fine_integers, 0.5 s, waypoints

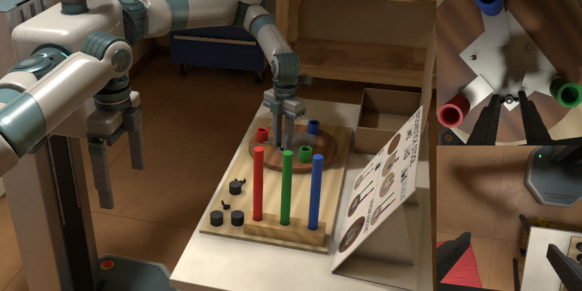R 331 -389 330, 0 0 -100, 2 100 0, 128. L 524 303 55, 0 0 -100, 85 -53 0, 31. Base. Camera 776 -1236 944, -25 83 -50, 96 27 -2
33095,-38922,32979,378,31385,72,12800,52438,30298,5495,-27447,-15220,0,3063,0,0,0

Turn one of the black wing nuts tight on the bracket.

33140,-38950,32977,378,31386,74,12800,52499,30264,5477,-30116,-8802,5,0,-24,41,4
